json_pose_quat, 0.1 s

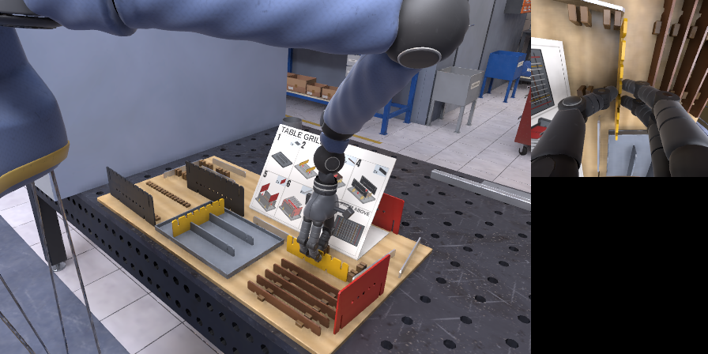R 515 -596 64, -8 3 -100, -94 33 8, 4, tips 0 -14 178, 15 12 178, -15 11 178. Base. Camera -388 -810 725, 83 34 -44, 38 -92 2
{"arm": {"position": [0.515, -0.596, 0.064], "rotation": [0.024, 0.580, -0.814, -0.033], "gripper": 0.004, "thumb": [0.000, -0.014, 0.178], "index": [0.015, 0.012, 0.178], "middle": [-0.015, 0.011, 0.178]}, "base": [0.000, 0.000, 0.000]}

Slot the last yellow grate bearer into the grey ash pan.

{"arm": {"position": [0.515, -0.596, 0.062], "rotation": [0.024, 0.580, -0.814, -0.034], "gripper": 0.000, "thumb": [0.000, -0.006, 0.174], "index": [0.015, 0.007, 0.176], "middle": [-0.015, 0.006, 0.176]}}
